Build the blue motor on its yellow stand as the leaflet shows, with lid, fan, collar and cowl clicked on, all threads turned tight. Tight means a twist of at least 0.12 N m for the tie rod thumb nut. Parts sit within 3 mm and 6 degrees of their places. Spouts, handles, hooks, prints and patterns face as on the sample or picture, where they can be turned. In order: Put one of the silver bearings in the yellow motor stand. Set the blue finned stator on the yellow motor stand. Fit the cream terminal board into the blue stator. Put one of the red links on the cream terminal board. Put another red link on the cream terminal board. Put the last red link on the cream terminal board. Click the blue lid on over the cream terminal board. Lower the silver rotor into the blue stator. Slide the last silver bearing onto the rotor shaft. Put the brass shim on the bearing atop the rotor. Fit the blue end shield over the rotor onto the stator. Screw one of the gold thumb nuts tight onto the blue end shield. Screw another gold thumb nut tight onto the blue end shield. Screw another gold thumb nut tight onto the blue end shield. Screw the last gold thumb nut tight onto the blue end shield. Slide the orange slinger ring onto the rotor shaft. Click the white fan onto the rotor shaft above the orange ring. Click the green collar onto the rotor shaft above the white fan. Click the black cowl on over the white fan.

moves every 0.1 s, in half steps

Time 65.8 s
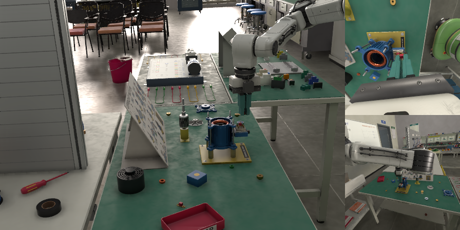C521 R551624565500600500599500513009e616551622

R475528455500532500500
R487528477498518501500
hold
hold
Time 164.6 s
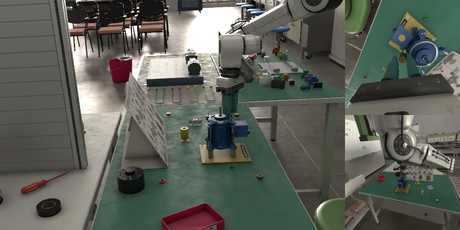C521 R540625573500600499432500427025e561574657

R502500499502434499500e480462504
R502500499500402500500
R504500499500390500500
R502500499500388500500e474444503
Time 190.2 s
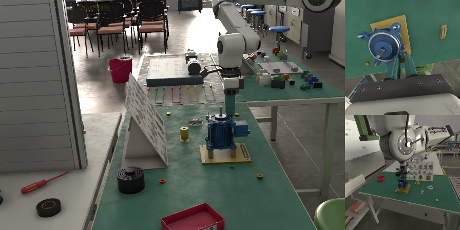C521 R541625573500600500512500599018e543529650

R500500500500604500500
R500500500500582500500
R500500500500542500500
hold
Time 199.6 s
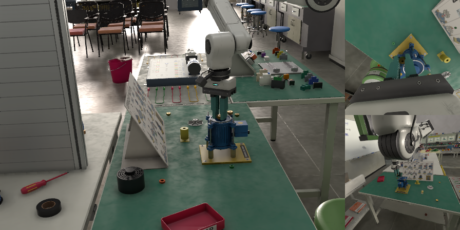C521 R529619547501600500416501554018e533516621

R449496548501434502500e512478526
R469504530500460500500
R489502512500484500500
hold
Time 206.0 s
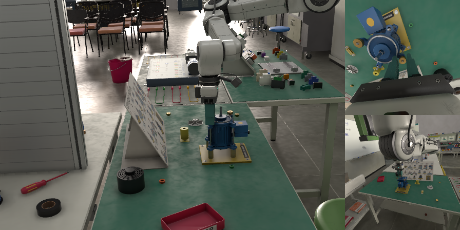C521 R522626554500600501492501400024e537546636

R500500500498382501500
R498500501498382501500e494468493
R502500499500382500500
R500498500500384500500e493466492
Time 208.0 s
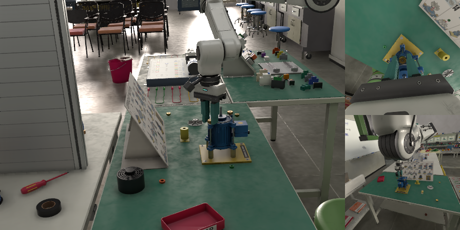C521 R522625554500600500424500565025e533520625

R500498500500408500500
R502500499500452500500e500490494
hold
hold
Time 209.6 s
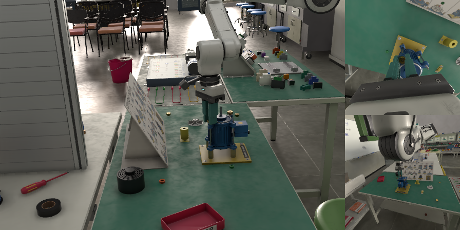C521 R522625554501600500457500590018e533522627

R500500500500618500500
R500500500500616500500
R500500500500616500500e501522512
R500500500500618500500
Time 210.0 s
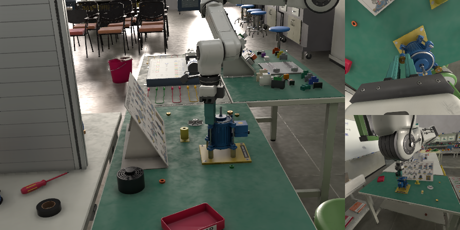C521 R522625554500600500538500592018e534526629

R500500500500618500500e502520508
R500500500500618500500
R500500500500616500500e502522508
R500498500500616500500
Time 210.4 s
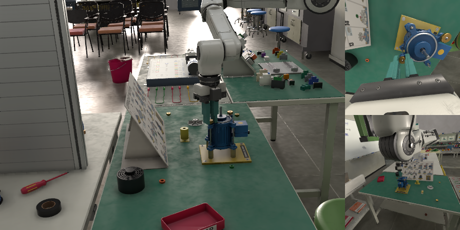C521 R522625554500600500594500534018e534531631

R500498500500618500500e502522508
R500498500500618500500
R501498502500616500500e505526511
R501498502500616500500
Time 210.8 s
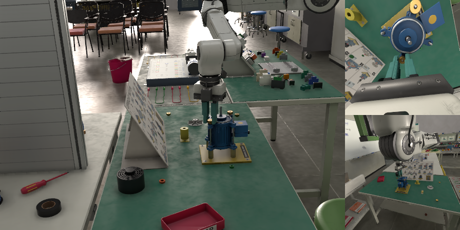C521 R522625554500600500593500462018e535536633

R501498502500618500500e505524509
R500498500500618500500
R500498500500618500500e507530509
R501498502500616500500e509532508
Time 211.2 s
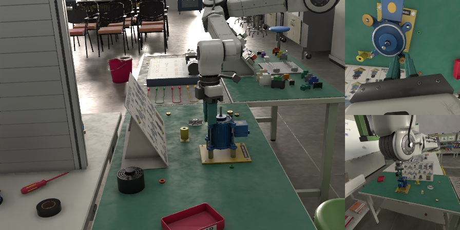C521 R522625554500600501523501403018e536542635

R501498502500616500500e509530508
R501498502500618500500e509532508
R501498502500618500500e509532508
R501498502500616500500
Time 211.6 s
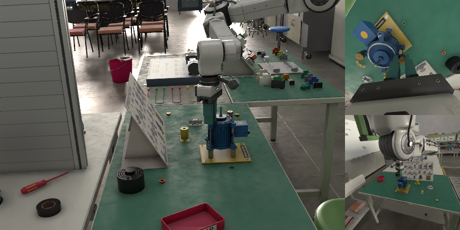C521 R522625554500600501452501412018e538549636

R501498502500592500500e508526506
R501498502500548500500
R501498502500514500500
hold
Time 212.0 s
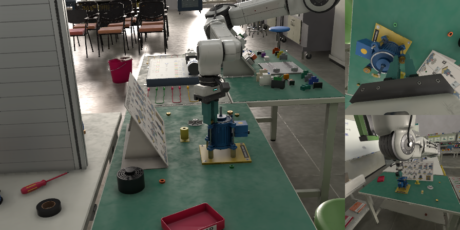C521 R522625554500600500420500439018e539553637

hold
R501498502500498500510
R501498502500498500507
hold
hold
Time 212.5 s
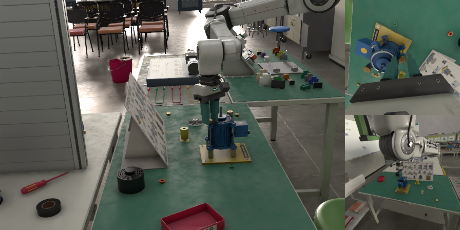C521 R522625554500600500421500439028e539553637

R502500499500474500500
R502500499500430500500e493476496
R500500500500398500500
R500500500500386500500e490462493
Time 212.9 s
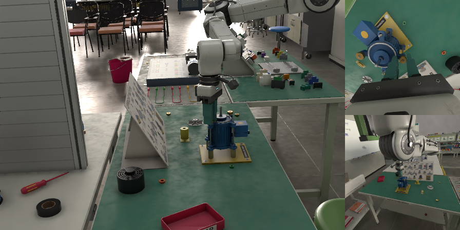C521 R522625554500600500461500408025e538549637

R499498498500384500500
R500498500500382500500e491464492
R500500500500382500500
R500500500500384500500e493470492
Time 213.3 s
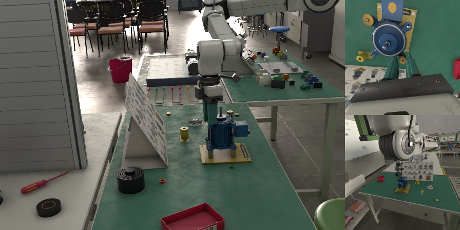C521 R522626554500600500543500410025e536542635

R500498500500384500500
R500498500500382500500e493464490
R502500499500382500500
R502498499500384500500e495468489
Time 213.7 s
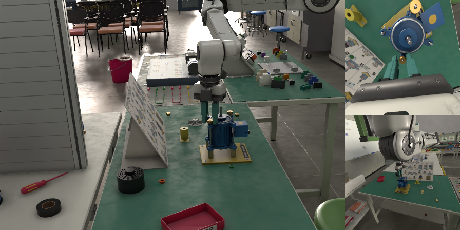C521 R522626554500600500596500471025e535536633

R500498500500384500500
R500498500500384500500
R502502499500382500500e496476493
R500500500498382501500
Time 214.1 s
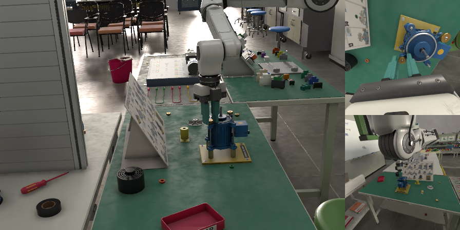C521 R522625554500600500585500552025e534531631

R498498501498384501500e497470490
R500500500500384500500
R500498500501382502500
R502500499501382502500e498480486
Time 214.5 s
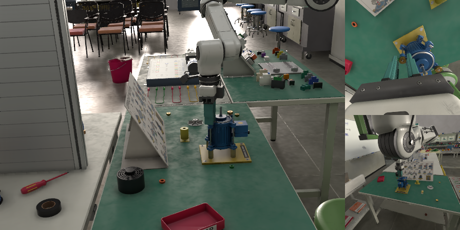C521 R522625554500600500519500598025e534526629

R502498499500384500500
R500498500500384500500e499480490
R498498501500384500500
R500500500500382500500e499480488
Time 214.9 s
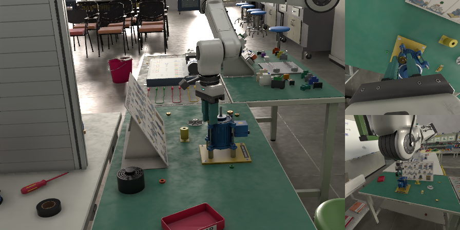C521 R522625554500600500449500586025e533522627

R502500499500382500500
R500498500498384501500e500480485
R500500500500408500500
R500498500500452500500
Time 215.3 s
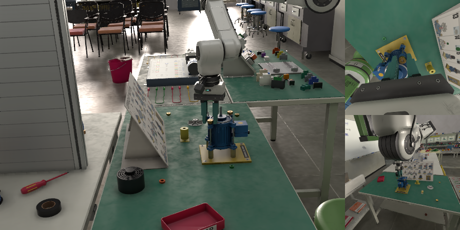C521 R522625554500600500402500521025e533518624

hold
hold
R500500500500500500487
hold
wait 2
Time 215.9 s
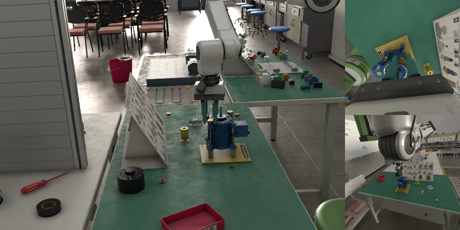C521 R522625554501600500402501519023e533518624

hold
hold
R500500500500526500500
R500500500500570500500
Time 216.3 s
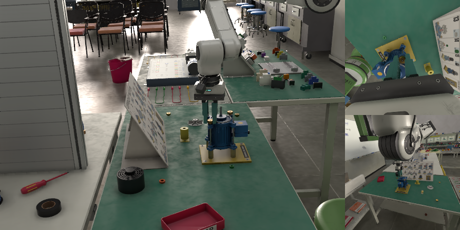C521 R522625554501600500402501520018e533518624

R500500500500604500500e500512508
R500500500500616500500
R500500500500616500500
R500500500500616500500e501518510
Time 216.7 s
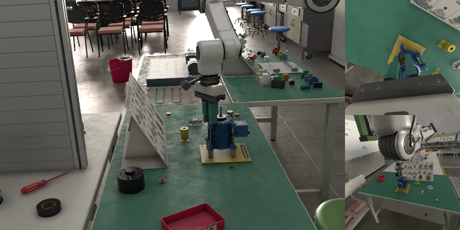C521 R522625554501600500449500586018e533522627

R500500500500616500500
R500500500500618500500
R500500500500618500500e502522514
R500500500500618500500
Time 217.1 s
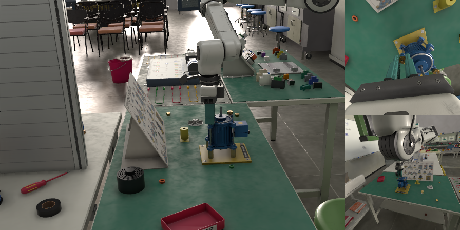C521 R522625554500600500519500598018e534526629

R500500500500616500500e502520506
R500500500499616498500
R500498500499618498500e503522510
R500498500500618500500
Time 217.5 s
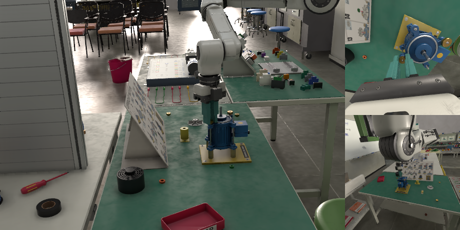C521 R522625554500600500591500542018e534531632

R500498500500616500500e502520506
R500498500500616500500
R500498500500618500500e505526509
R500498500500618500500
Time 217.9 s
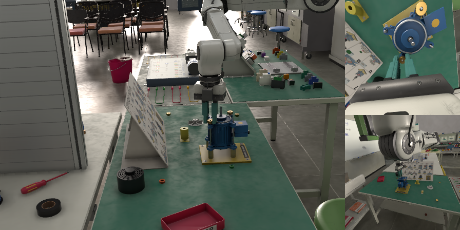C521 R522625554500600500592500461018e535536633

R500498500500618500500e505524509
R500498500500616500500
R501498502500616500500e507530508
R501498502500618500500e507530508
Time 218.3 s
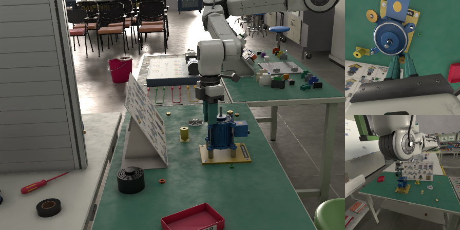C521 R522625554500600501533501406018e536542635

R501498502500618500500
R501498502500618500500e509534508
R501498502500616500500e509528508
R501498502500616500500
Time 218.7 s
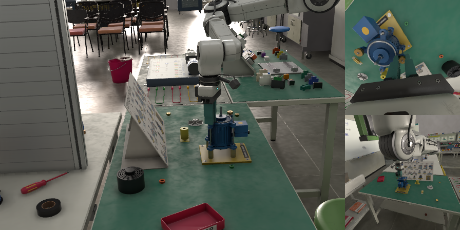C521 R522625554500600501452501412018e538549636

R501498502500592500500
R501498502500548500500
R501498502500514500500
hold
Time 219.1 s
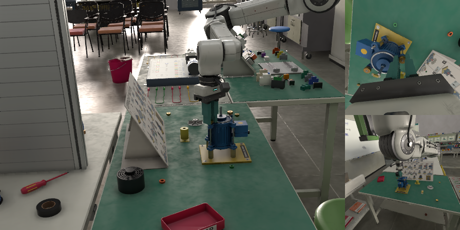C521 R522625554500600500420500440018e539553637

hold
R501498502500500500510
R501498502500500500507
hold
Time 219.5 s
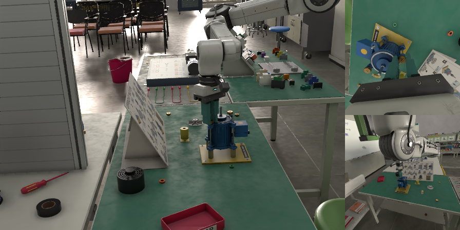C521 R522625554500600500420500440027e539553637

R500498500500498500500
R500500500500474500500e495484497
R502500499500430500500
R502500499500396500500e490464495
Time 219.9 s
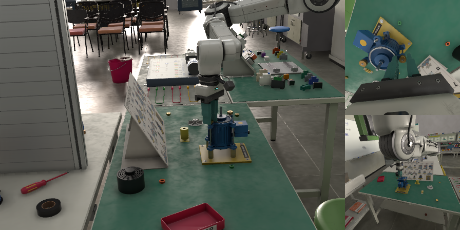C521 R522625554500600500443500418025e538550637

R502500499500384500500
R500498500500382500500e491466492
R500500500500382500500
R499500498500384500500e491464492
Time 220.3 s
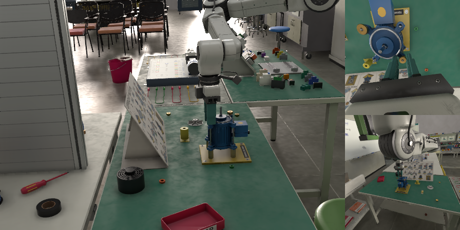C521 R522625554500600500523500403025e537544636

R500500500500384500500
R500498500500384500500e493468492
R501498502500382500500
R500498500500382500500e496470493
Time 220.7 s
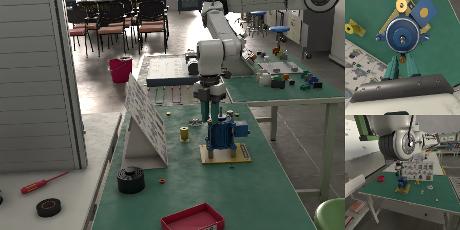C521 R522625554500600500587500452025e535537634

R500500500500384500500e495470489
R499500498500384500500
R502500499498384501500e496474493
R500498500498382501500
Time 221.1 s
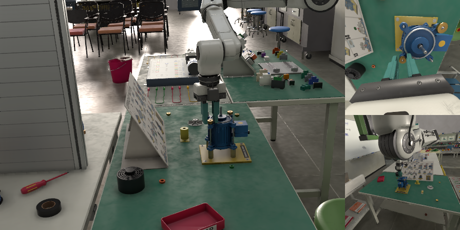C521 R522625554500600500595500532025e534531632

R500500500501382502500e496472487
R500500500501384502500
R502498499500384500500
R500498500500382500500e498476486
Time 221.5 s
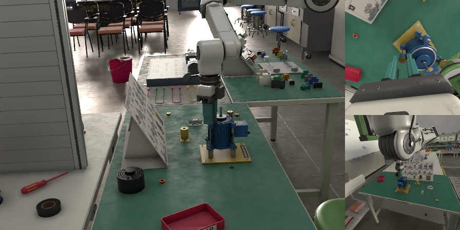C521 R522625554500600500540500592025e534527630

R500500500500382500500
R500498500500384500500e498474486
R500498500500384500500
R500500500500384500500
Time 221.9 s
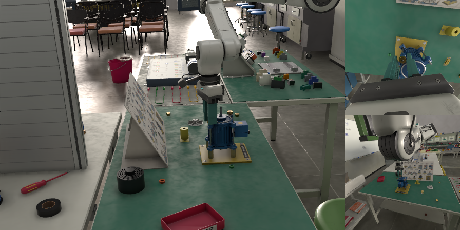C521 R522625554500600500468500595025e533522627

R501502502500382500500e499484490
R500498500498382501500
R502498499498382501500e499482490
R502500499500408500500
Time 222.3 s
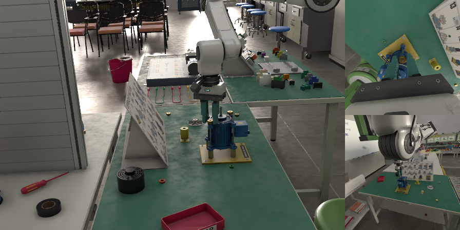C521 R522625554501600500405501531025e533519625

R500498500500454500500
R498498501500488500500
hold
R500500500500500500487
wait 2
